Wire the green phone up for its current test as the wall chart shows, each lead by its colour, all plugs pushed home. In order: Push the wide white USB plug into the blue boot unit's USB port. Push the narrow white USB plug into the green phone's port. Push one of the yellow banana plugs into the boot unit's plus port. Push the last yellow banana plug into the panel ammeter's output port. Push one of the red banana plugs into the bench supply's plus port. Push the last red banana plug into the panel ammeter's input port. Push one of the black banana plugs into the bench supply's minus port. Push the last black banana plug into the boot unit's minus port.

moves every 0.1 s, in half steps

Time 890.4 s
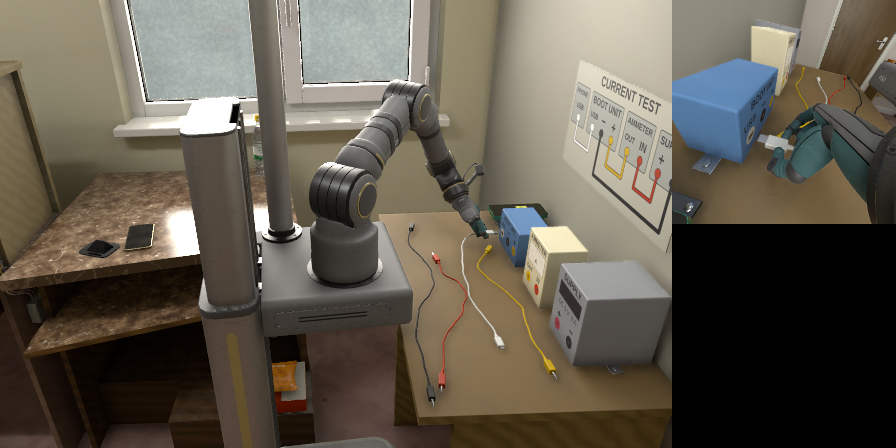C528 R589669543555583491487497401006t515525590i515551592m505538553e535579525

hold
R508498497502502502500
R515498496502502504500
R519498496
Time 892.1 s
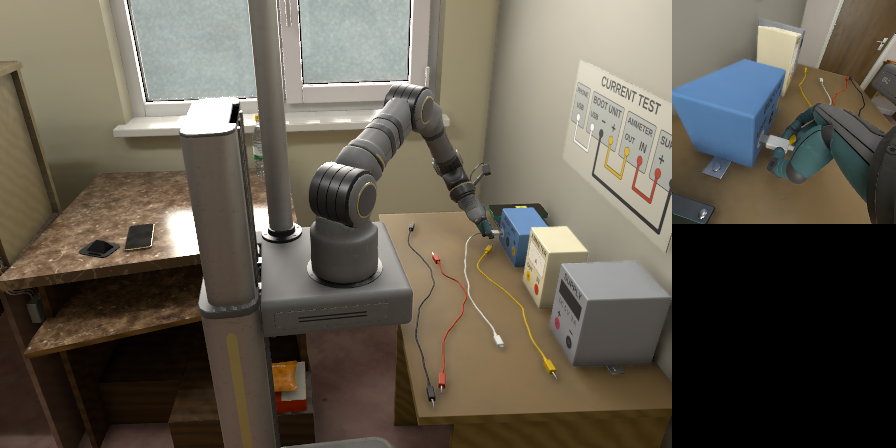C528 R593669543554584491486498401006t515526590i515551591m505538553e536580525

Rt503519490i504482489
R506498497
hold
hold
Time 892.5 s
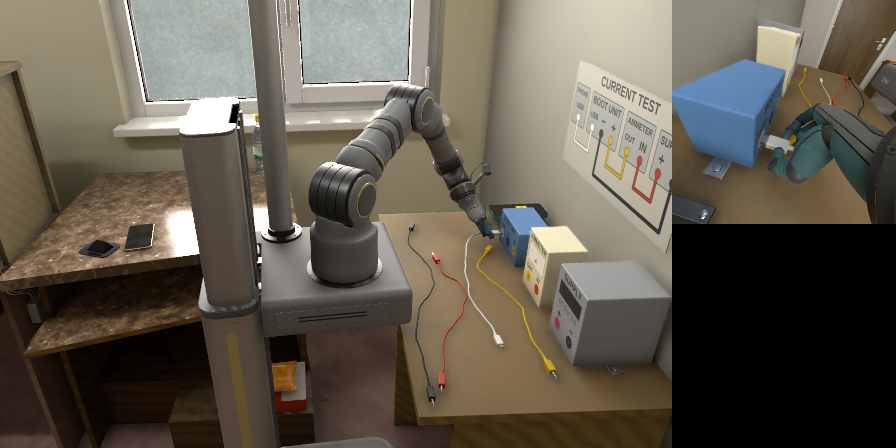C528 R593669543554584490486497401006t515525591i515550592m505538553e536581525

R508500497
hold
R510500497
hold
R510498497
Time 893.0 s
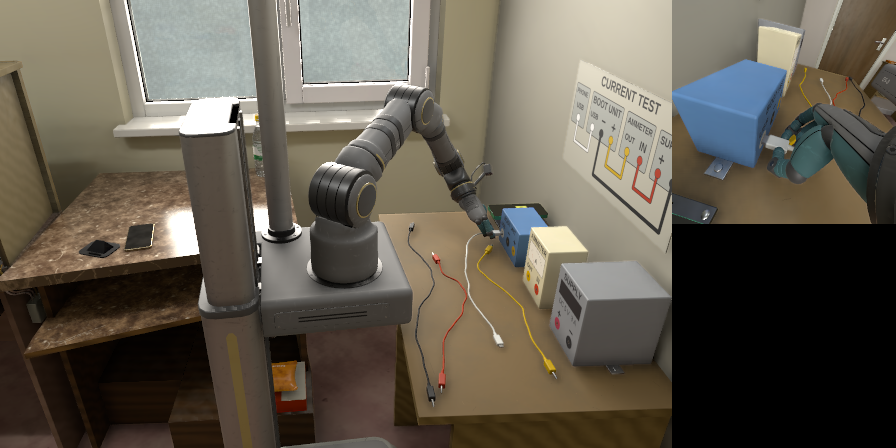C528 R594669543554584490486497401006t515525591i515550592m505538553e536581525

R510500497
R512500497
R512500497
R512500497
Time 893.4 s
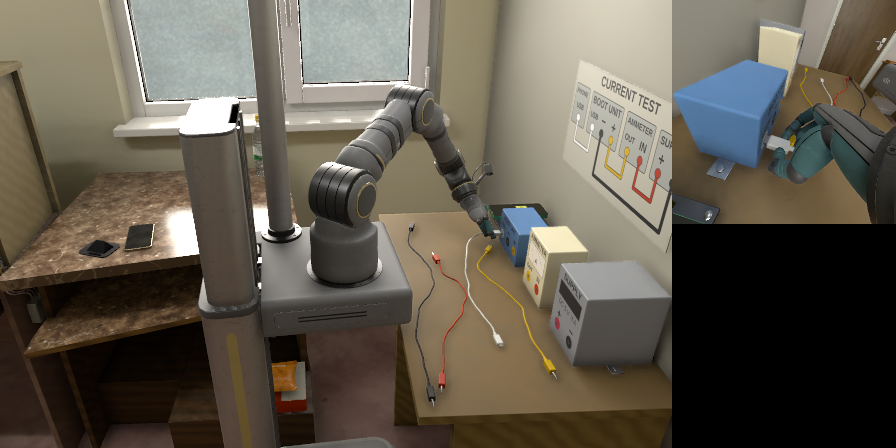C528 R594669543554584490486497401006t513526590i515550592m505538553e537581525

R514500498
R515500496
R517500496
R517500496
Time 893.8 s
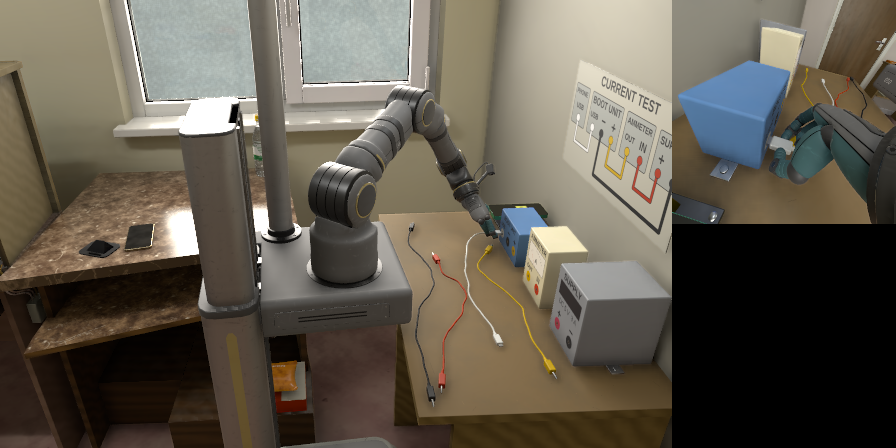C528 R595669543554584490486497401006t513526590i515551592m505538553e537582525

R516500498
R516500498
R516500498
hold
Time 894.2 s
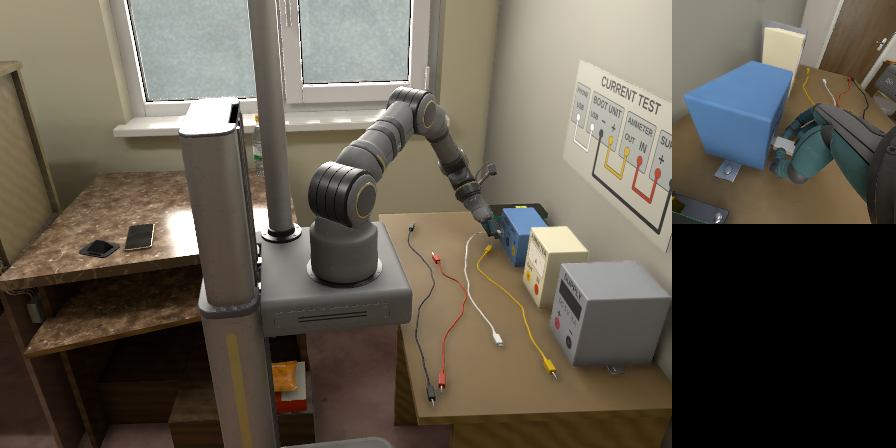C528 R596669543554584490486497401005t512526590i515551592m505538553e538583525

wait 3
R510498497
R508498497
hold
Rt507518491i504482487
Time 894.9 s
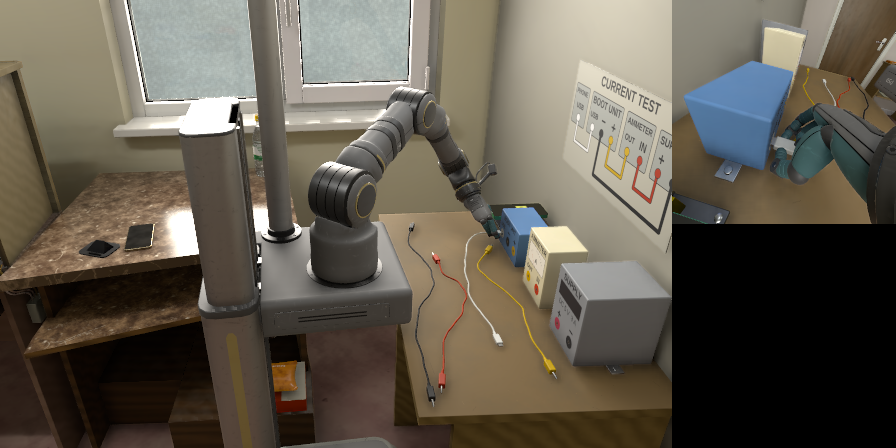C528 R597669543554584490486497401005t512526590i515551592m505538553e538583525

hold
hold
R506498497t504512495i502487493
R502498496t501503499i500497499
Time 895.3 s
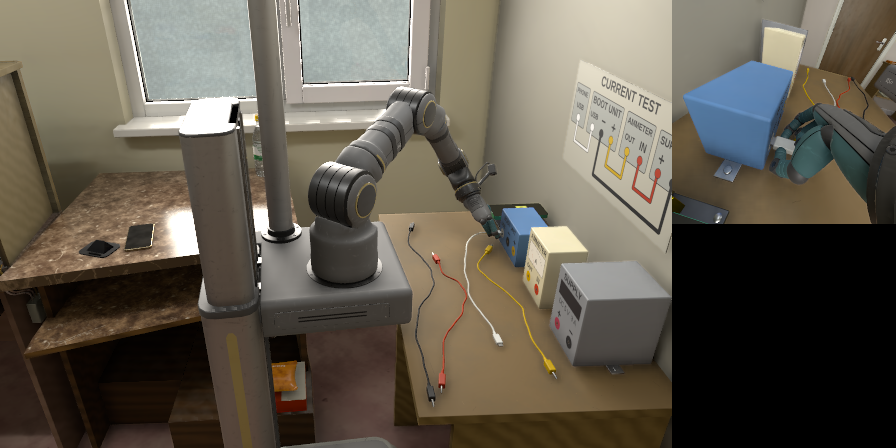C528 R596669543554584490486497401005t513526590i516551592m505538553e538583525

Rt499499500i499501500
Rt500498500i499502500
Rt500497500i499502500
R500500498502500498500t500497501i499502500
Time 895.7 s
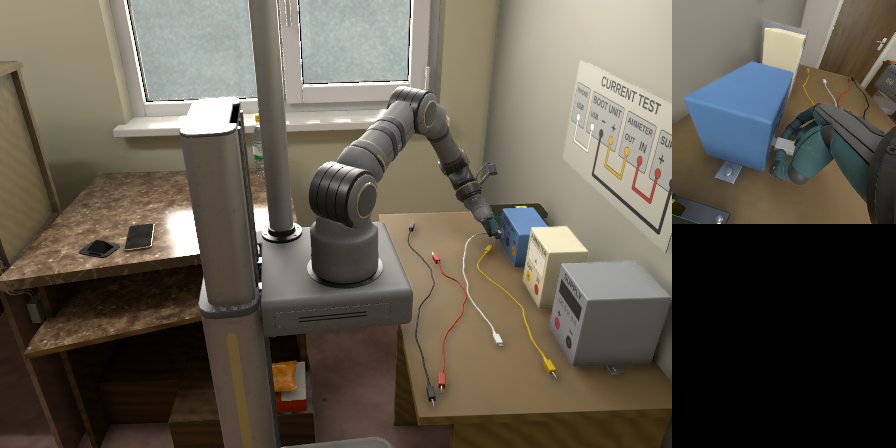C528 R597669543554584490486497401008t512525590i515553592m505538553e538582525

R488500499501492492500t500495501i500504500
R474500497502482484500t501498500i500504499m500499503
R464500498502474478500t502500500m500500505
R462500496503474476500m500500505
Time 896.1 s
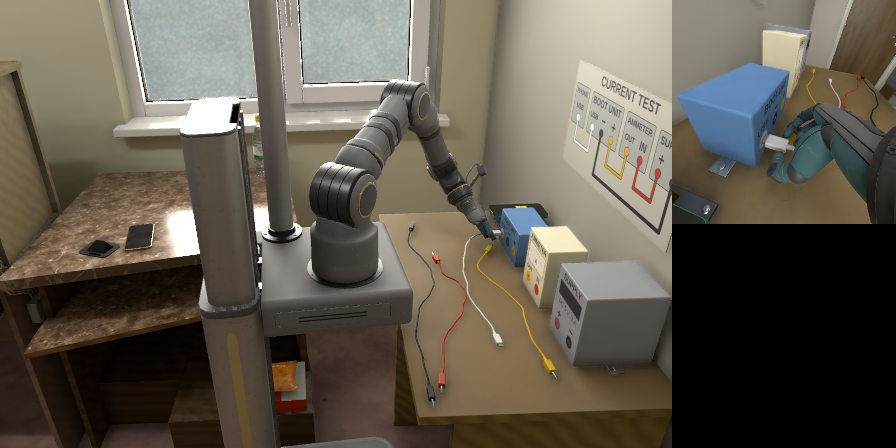C528 R593669543562579497496499400013t513522590i515557592m505537556e534579525

R472500497502482482500m500500505
R486500496501490490500t501500500m500500504
Rm500499504
hold
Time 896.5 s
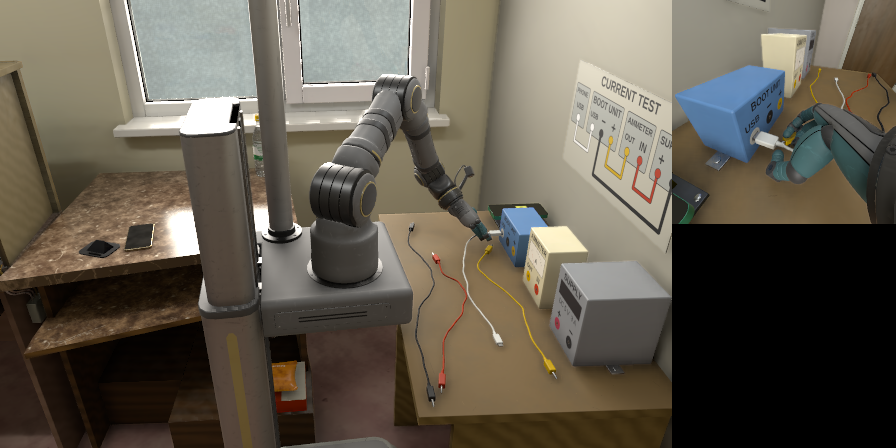C528 R591669543567575502502500400012t514522590i515557591m505537561e530576526

hold
R502500498
hold
R504500498
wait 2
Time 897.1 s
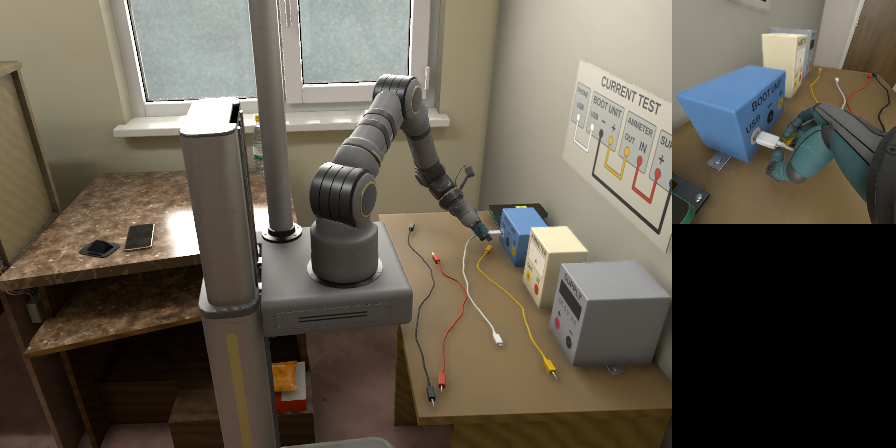C528 R591669543567575502502500400012t514522590i515557591m505536562e530576526

hold
Rt501503500i500497500
Rt500505500i500495500
hold
Rt500503500i500495500
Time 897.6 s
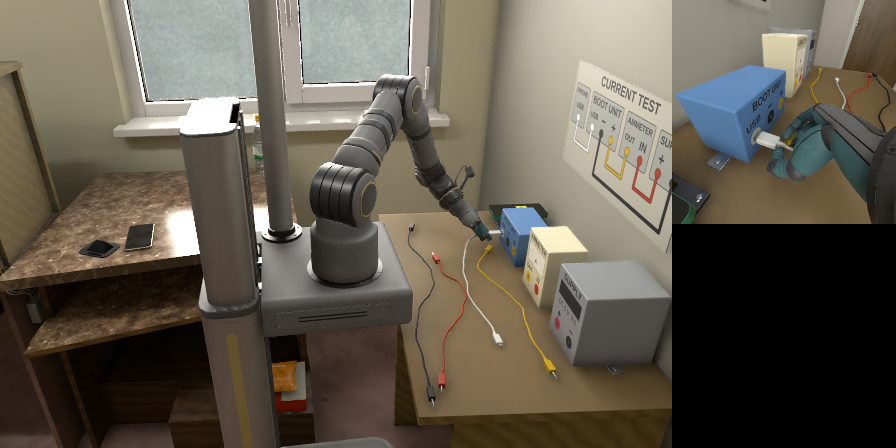C528 R591669543567575502502500400007t514526591i515553592m505536562e530576526

Ri500495500
Ri501495500
Ri500499500
Rt501505497i501494496m500500499
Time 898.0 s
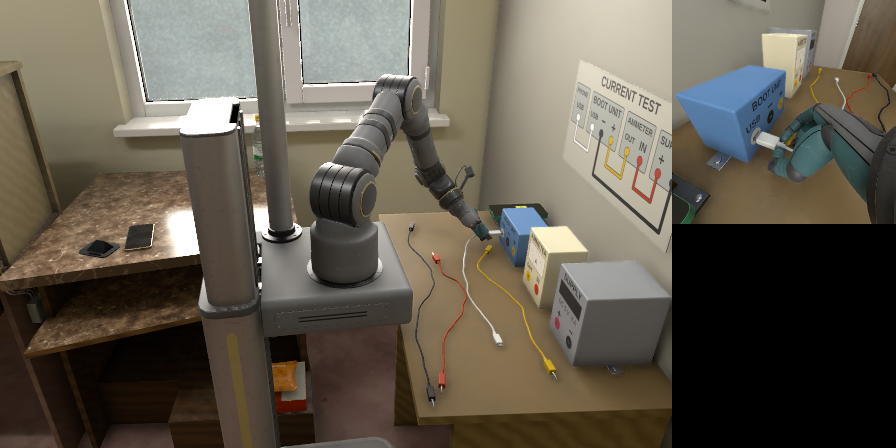C528 R591669543567575501502500400004t514526591i515550592m505536562e530576526

Rt502512493i503488492m500500498
Rt502517490i504483488m500500497
Rm500500497
R502500498t502519489i504482488m500500497
R506498499m500500497
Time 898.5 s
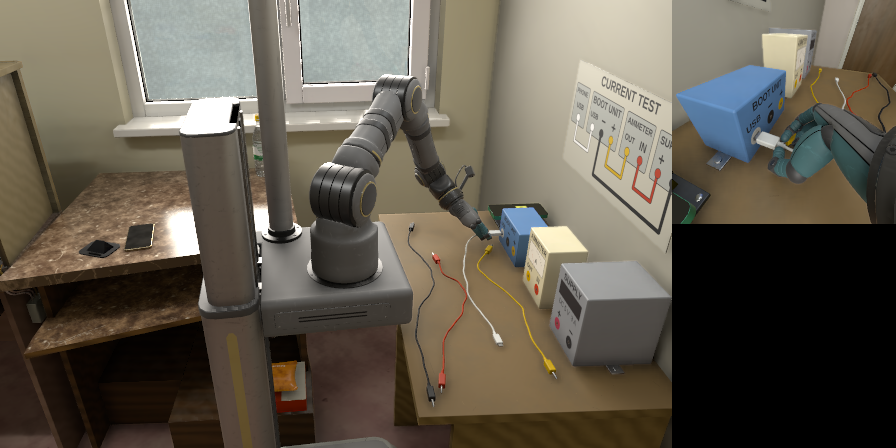C528 R591669543567575502502500400004t515526591i515550592m505536559e530576526

R510498499
R512498499m500500497
R516498500
R518500498
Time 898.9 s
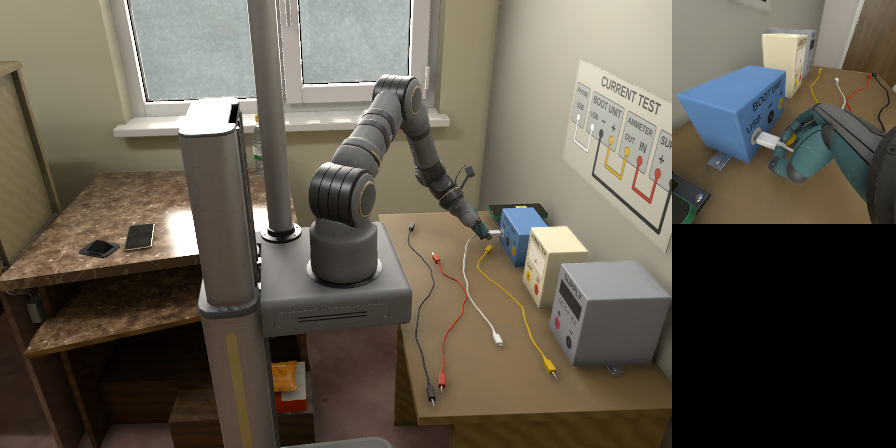C528 R591668543567575502502500400004t513527591i515550592m505536555e530576526

R518500498m500501498
R519500496
R521500496
R525500497
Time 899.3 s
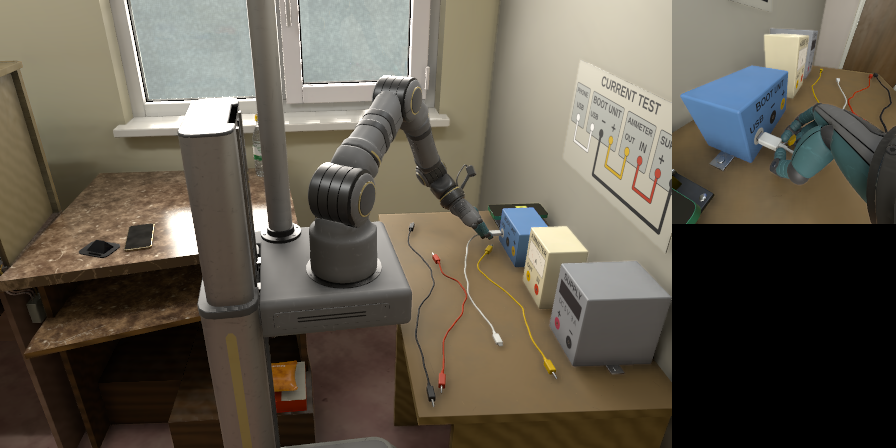C528 R592669544567575502502500400005t512526591i515550592m505537553e531576526

R523500496
R525500497
hold
hold
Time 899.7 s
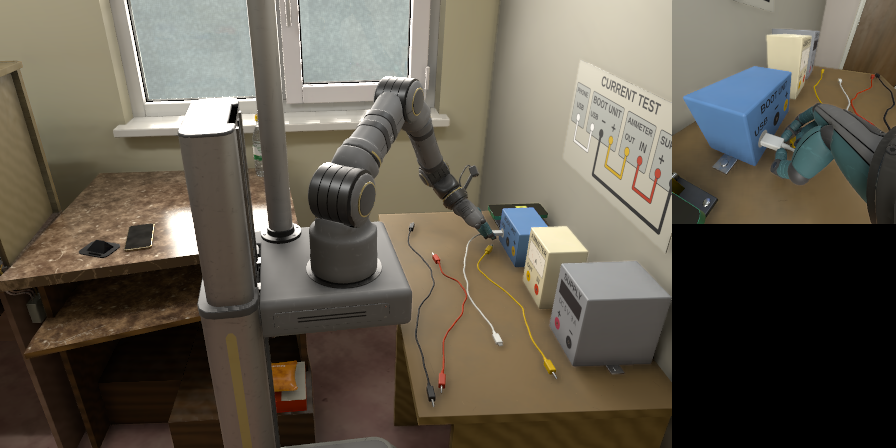C528 R594669543566575502502500400005t511527590i515550592m505537553e532577526

R508498499
R506498499
R504498498
hold
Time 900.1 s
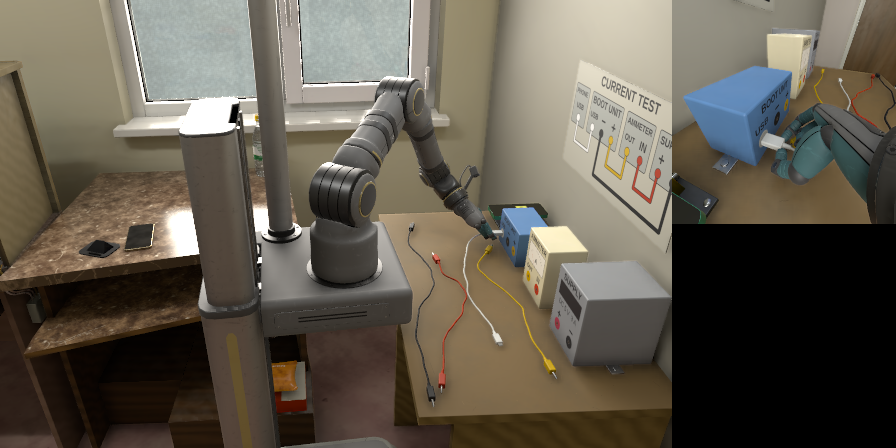C528 R594669543567575501502500400005t511526590i515550592m505537553e531577526

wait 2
R504498498t503510495i502489494
R502498498t499500500i500499500
Rt500499500i500501500
R500498500t500498500i500502500
Rt501497500i500503500
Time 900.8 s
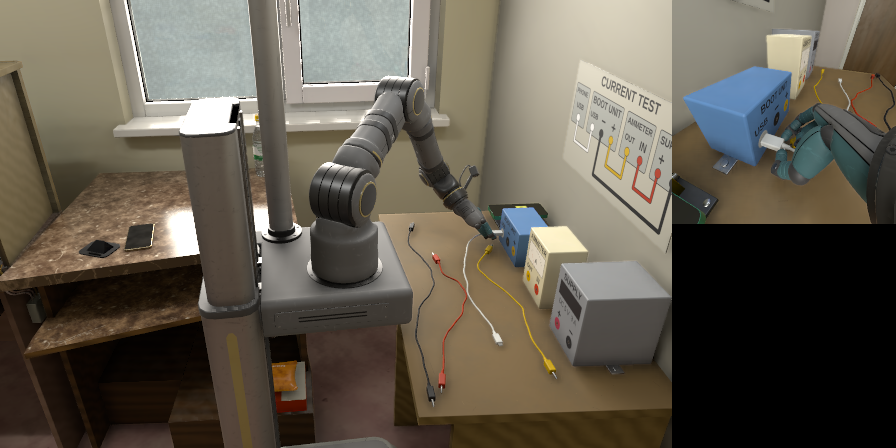C528 R594669543567575502502500400006t510526590i515551593m505537553e531577526

R498498498t500496500i499503500
R489482491t501492500i499510499m500499503
R478466479500502500500t501488501i498513499m500499506
R467454452500514500500t501491501i499512499m500499507e478452479
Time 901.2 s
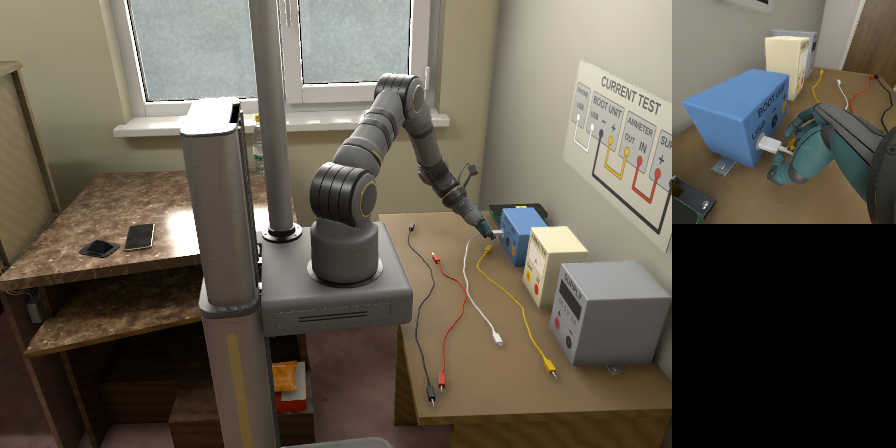C528 R592666542567575502502500400019t511517590i514560592m505536556e530574525

R462452427500530500500t501494500m500500505
R462460403500542500500i500502500m500501504
R464472391500546500500t501499500
R469484382498548500500t501500500
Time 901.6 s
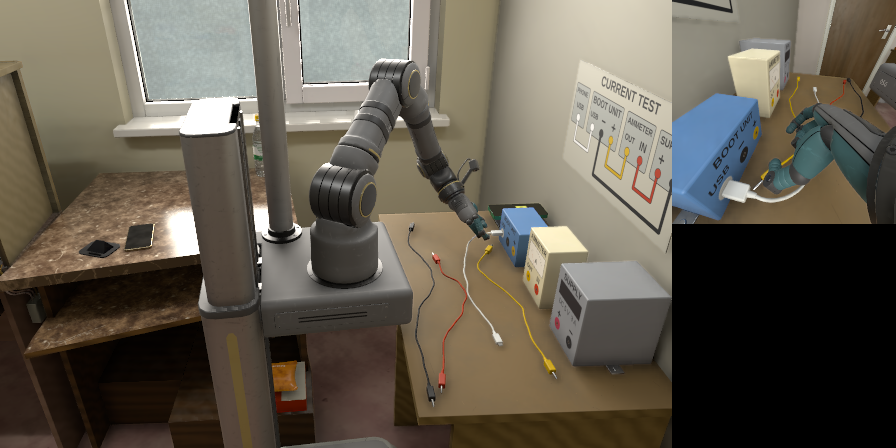C528 R587660531566574491486501401028t512512591i513567592m505536561e528566520

R471492380498550500500
R475496381498550502500
R475500381500550502500
R477504379500548500500
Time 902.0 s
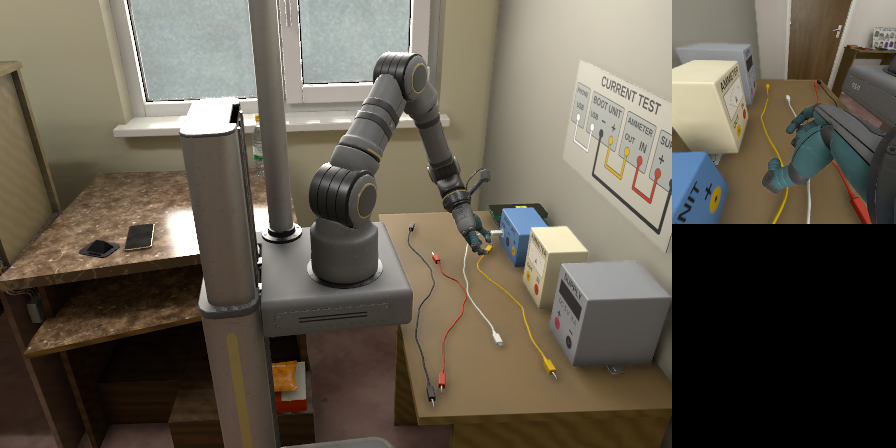C528 R581659508560574471456500410028t513512591i513567592m505537562e530562514

R479508379500548500500
R481510379500548500500e523494474
R481512379500550502500
R481514379500550500500
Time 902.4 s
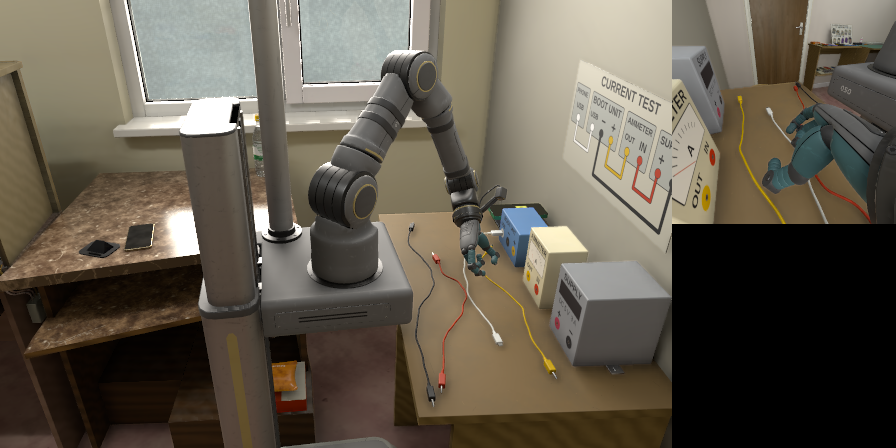C528 R577660488550574456433500425028t513512591i513567592m505537562e534561509

R481518379500548500500
R483522381500548500500
R484528386500546502500
R487534402500540502500
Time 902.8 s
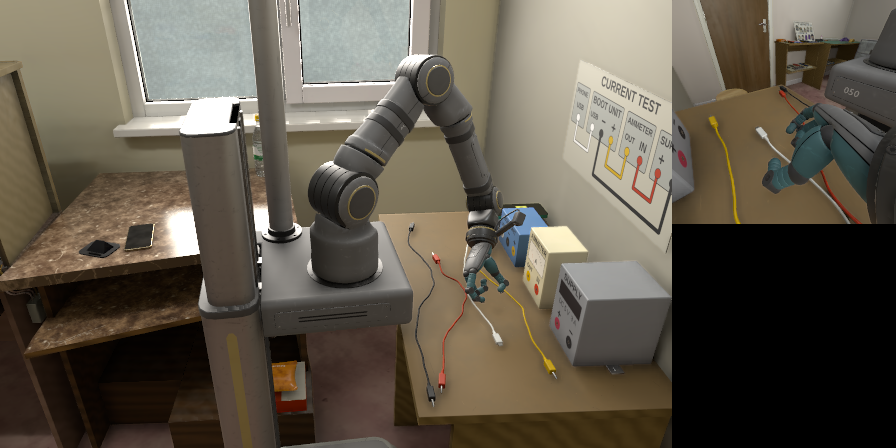C528 R574664468536574444415500447028t513512591i513567592m505537562e541562504

R490538422500532500500
R493530453500520500500
hold
hold
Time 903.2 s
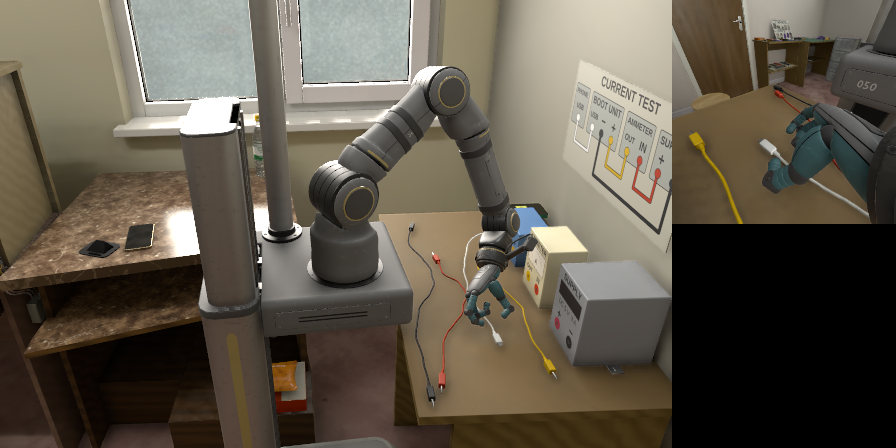C528 R572669458527574439408500460028t513512591i513567592m505537562e547567500

hold
hold
R503510488t501505500i501495500
R505520476
R505528472i500495500
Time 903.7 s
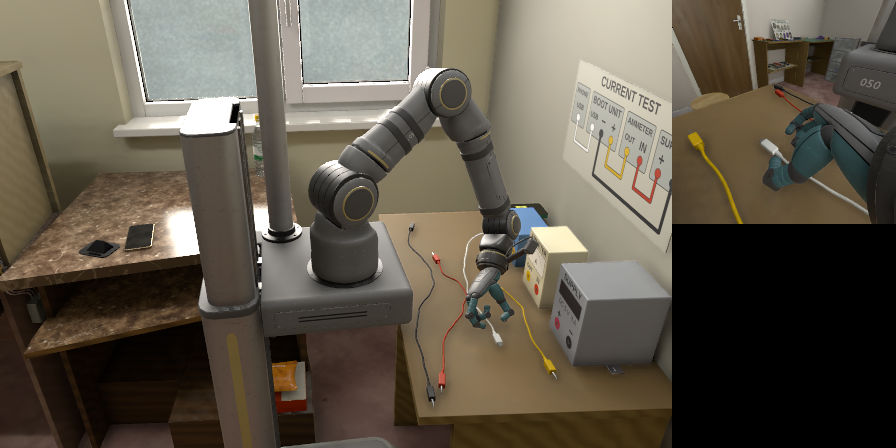C528 R572671456527574439408500460023t514515591i514563592m505537562e548568500

R505530476i500495500
R504526486t500501500
R501518492
R500510498t500502499i501495498m500500499
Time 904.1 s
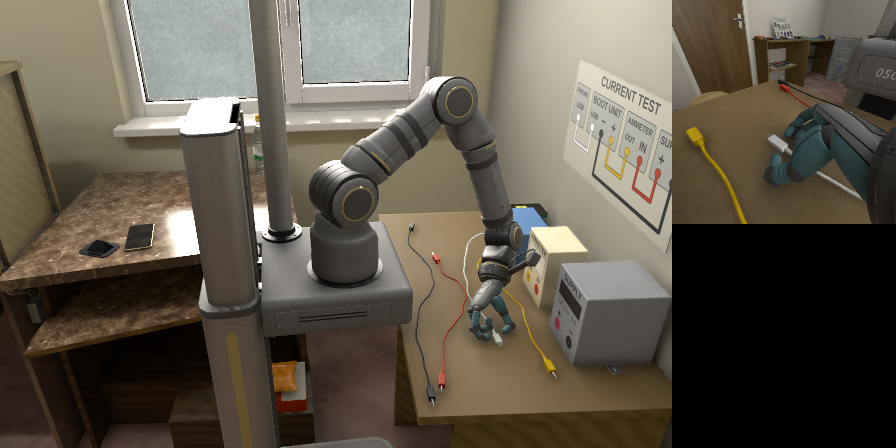C528 R573675453526574439408499460018t514517591i514559592m505537562e551571500

Rt500501500i500499500m500499500
Ri500499500
R500502498t499506499i500496499m500500499
Rt499509498i501493498m500500497
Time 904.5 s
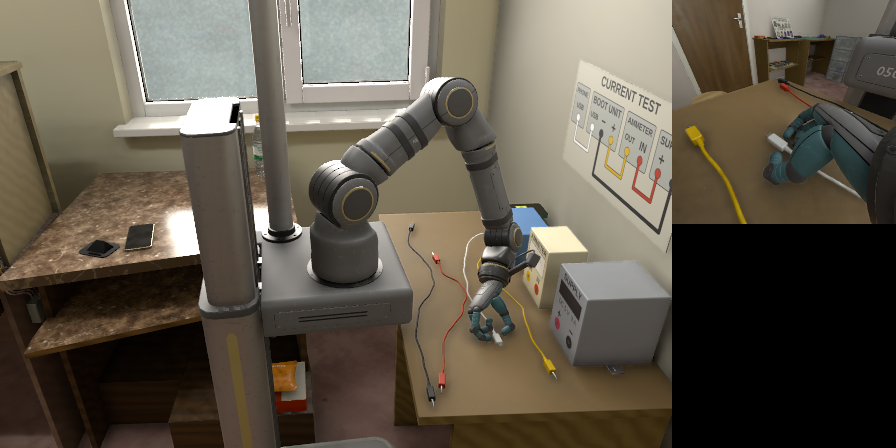C528 R573675453527574439408500460013t515520590i515555590m506536561e551572500

Ri501495498
Rt500506499i501495499m500500497
Rt500504499i501496499m500500497
Rt500502500i500497500
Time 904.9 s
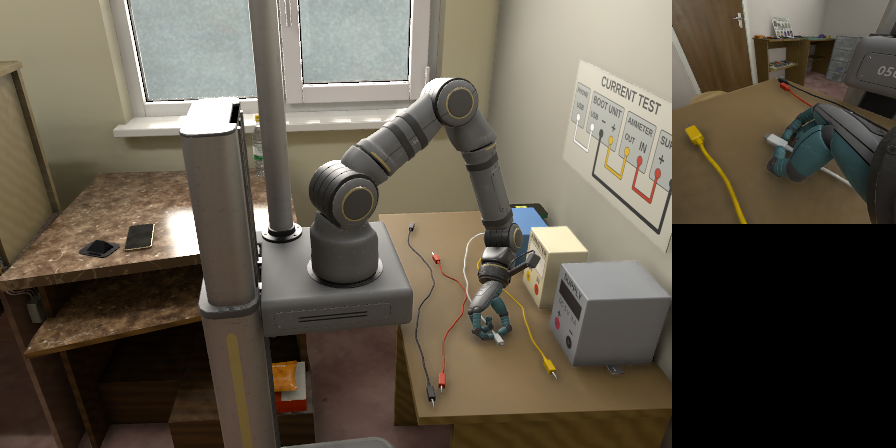C528 R573676453527574439408500460004t515527589i516550589m506536557e551572500

Ri500498501m500500497
R500496500t500501501
R500488500i500498500
R500474498m500501499
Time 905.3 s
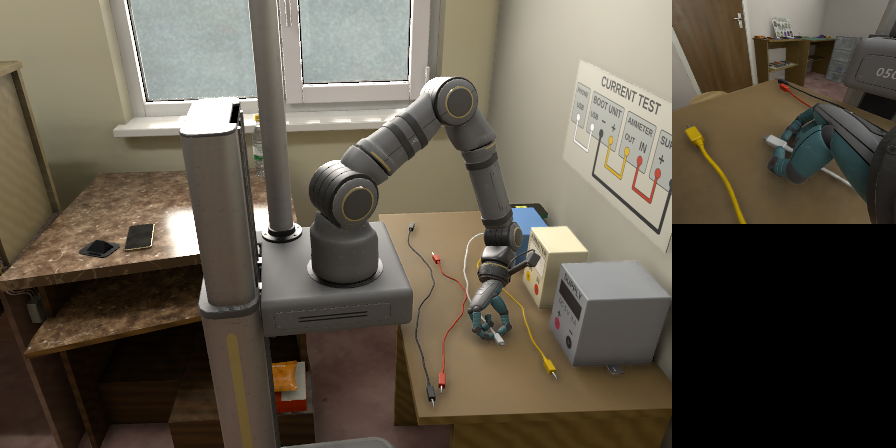C528 R572675453527575439408500460004t515526590i515549591m506537555e551571500

R502460498t500503499i500496499
R500458498
hold
Rt500504499
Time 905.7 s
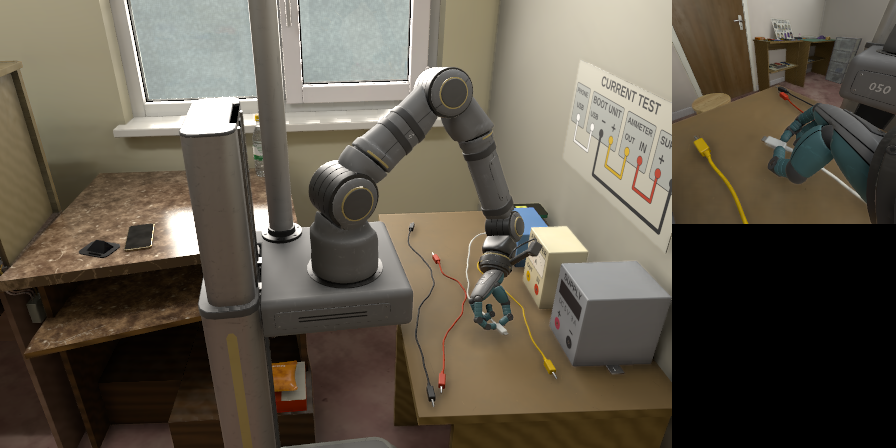C528 R572669453527575439408500460004t515527590i515548591m506537554e548567498

R500496498
hold
hold
R503486528500490500500
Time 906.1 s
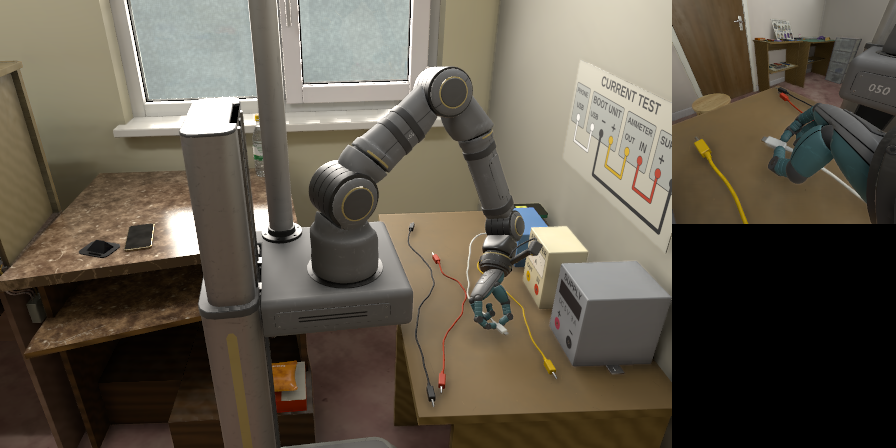C528 R572668453527574439408500460003t514527590i515548591m506537554e548566498

R503474561500480500500
R505468597500468500500
R507474616500464502500
R508482628500462502500
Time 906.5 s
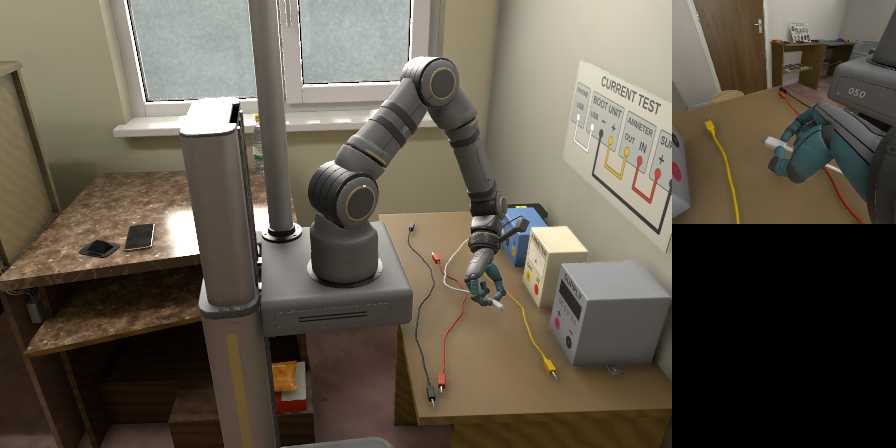C528 R574664469537575444417499445003t514527590i515548591m506537554e542563502

R510488632500462502500
R510492632500462502500
R510494632498460502500e470514549
R510496632500460502500
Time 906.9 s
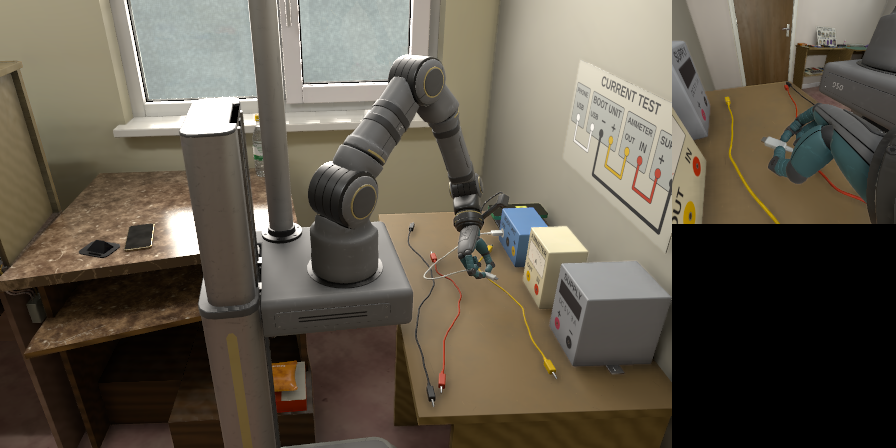C528 R575663489546575452429498430003t514527590i515548591m506537554e537563509

R512498632500460502500
R512498630500462502500
R512500630500462502500
R512500630500460502500i501496498
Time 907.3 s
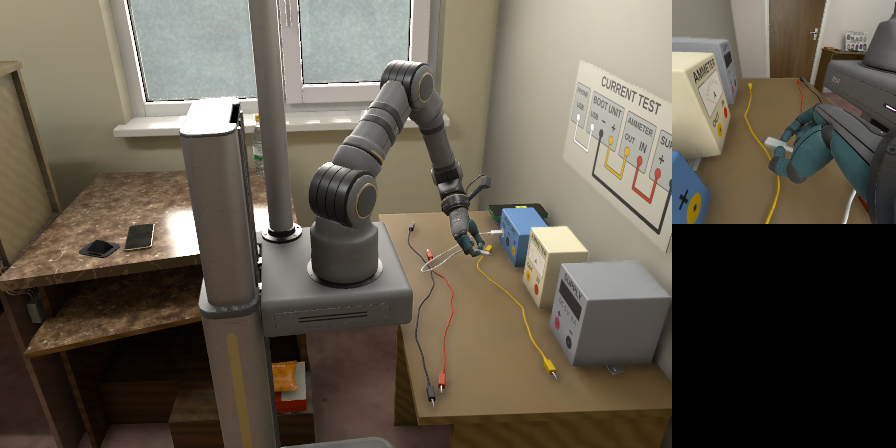C528 R578662514556575464449497414003t514527590i515548591m506537554e534567517

R514502630500460502500
R516502631500460502500t501503499
R518504631500460502500t501504499i501495497e481546544
R520504629500460502500t501505499i501494497m500500499e481550544
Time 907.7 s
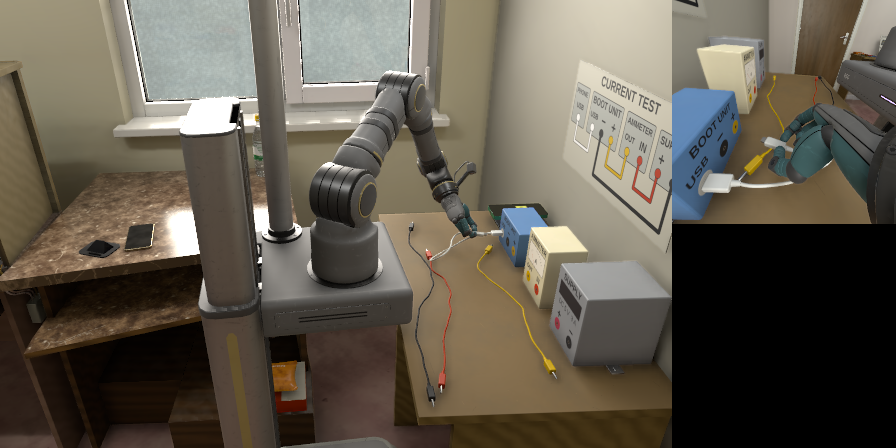C528 R580663534561576475467496406003t514527590i516548591m506537555e531574524

R520506629502460500500t501506498i501494496
R524508627502460500500t501507498i501493496
R526510626502460500500t501508497i501492495m500500499
R533514616500462502500
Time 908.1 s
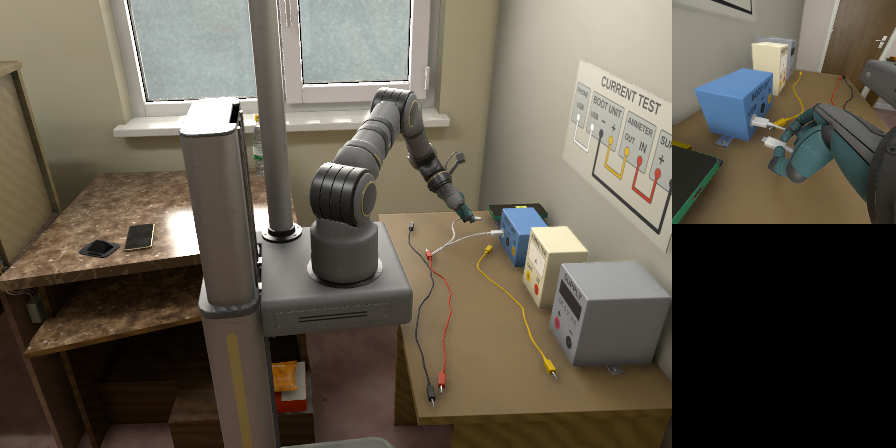C528 R584664559564576491492496400003t515527590i515548591m506537553e529584531

R537516605500466502500
R540518577500476500500
R537518550502484500500
R528514523
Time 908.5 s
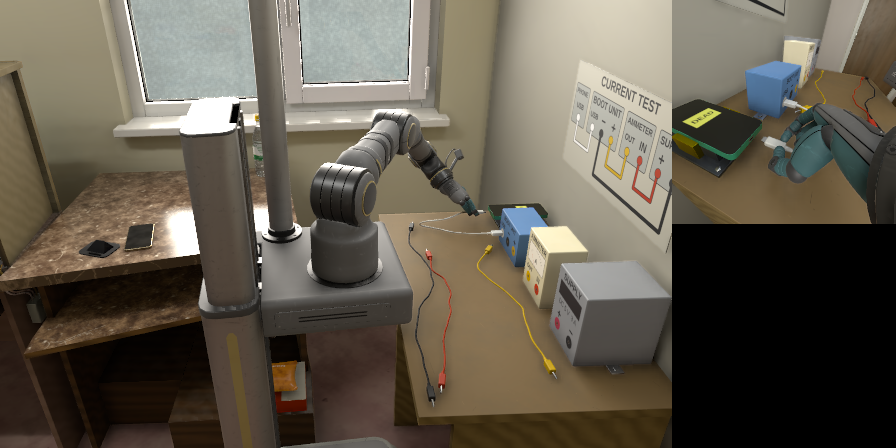C528 R590668572564577499505495400003t515527590i515548591m506537553e529597534

hold
R506502501t501505498i501494497
Rt501503499i501496498
Rm500500501
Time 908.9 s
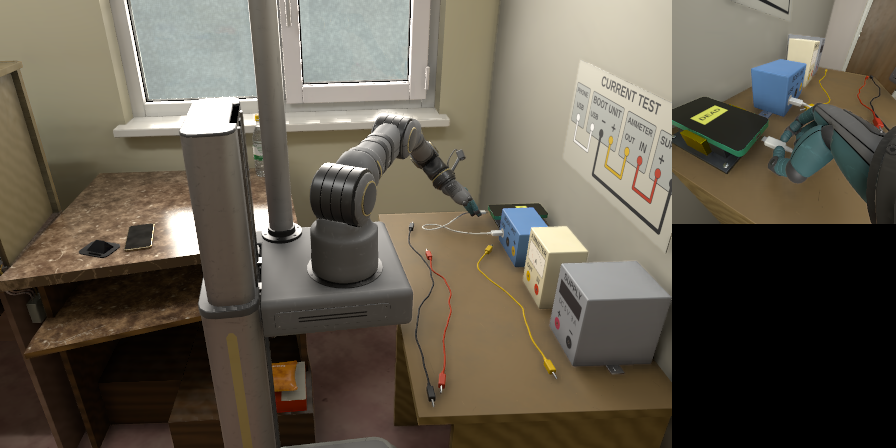C528 R592668572564577501506496400003t515527590i515548591m506537553e529600534

hold
hold
R502498496
R507498495500500502500
hold
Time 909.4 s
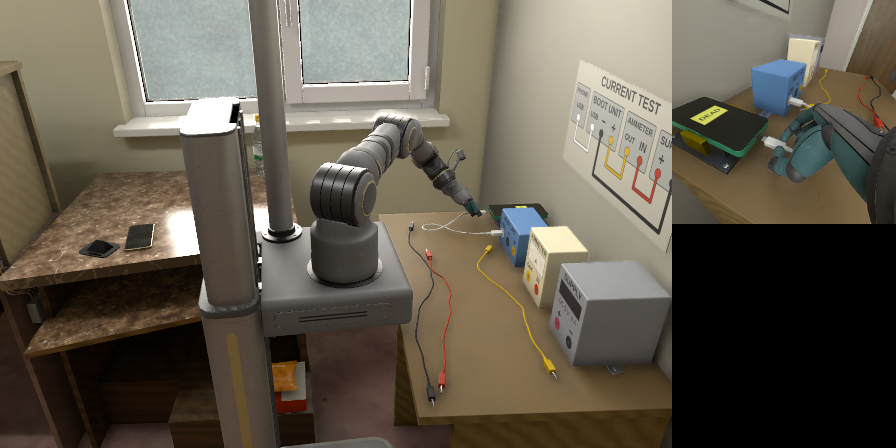C528 R592668572564577501506496400003t515527590i516548591m506537554e530599534

R506498497
hold
hold
hold
R504498498502502502500
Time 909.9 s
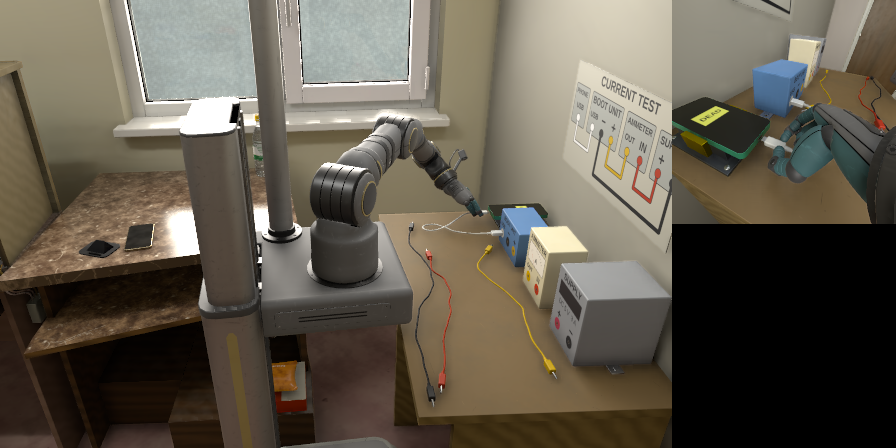C528 R592668572563577500506496400003t515527590i516548591m506537554e530599534

hold
R506498499
R506500499
R508500499
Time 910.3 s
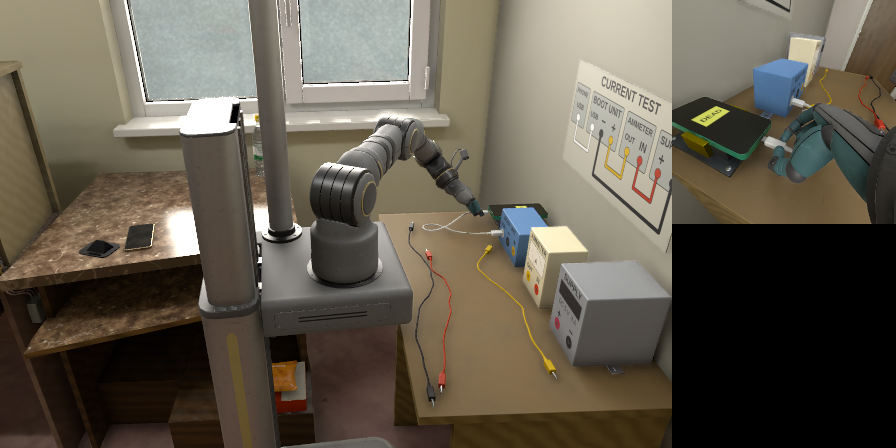C528 R593668572563578500505496400003t515527590i516548591m506537554e531600534

R508498499
hold
Rt501504499i501495497
R504500496
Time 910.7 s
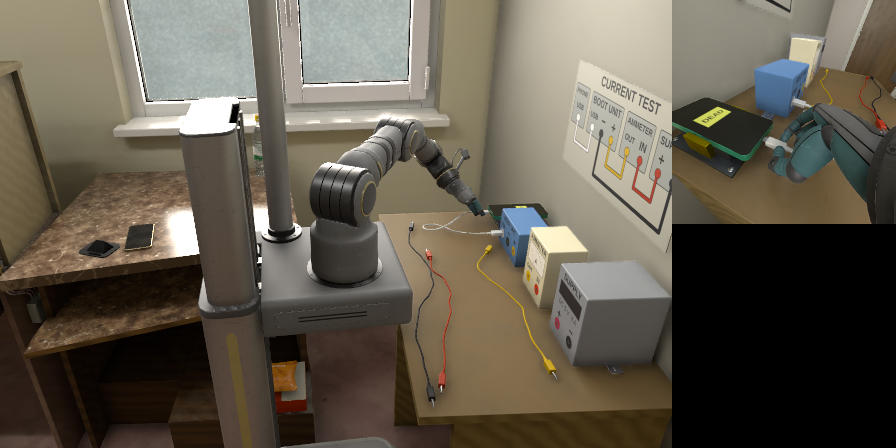C528 R594668572563578500505496400003t515527590i516548591m506537554e531601534

Rt501505498i501494496m500500499
Rt501506497i501493496
Rt501507497
Rt501508497
